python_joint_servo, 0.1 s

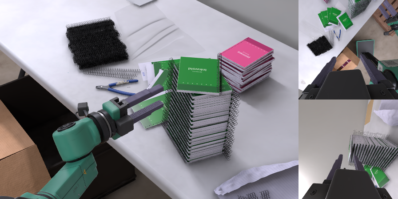R joints 82 26 -110 103 -39 -42 -147, 522 147 245, 73 68 0, 0 0 -100, 36. L joints 16 143 12 87 146 -115 9, 299 378 468, 0 0 -100, 0 -100 0, 80. Torso joints 670. Camera 579 -741 958, -7 78 -63, 100 8 -1
right.servo_j([1.426, 0.458, -1.924, 1.790, -0.672, -0.738, -2.572])
right.gripper.move(0.036)
left.servo_j([0.275, 2.498, 0.215, 1.520, 2.548, -2.012, 0.155])
left.gripper.move(0.080)
torso.move(0.670)

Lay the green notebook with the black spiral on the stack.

right.servo_j([1.435, 0.502, -1.932, 1.857, -0.670, -0.757, -2.591])
left.servo_j([0.273, 2.498, 0.215, 1.520, 2.546, -2.011, 0.155])
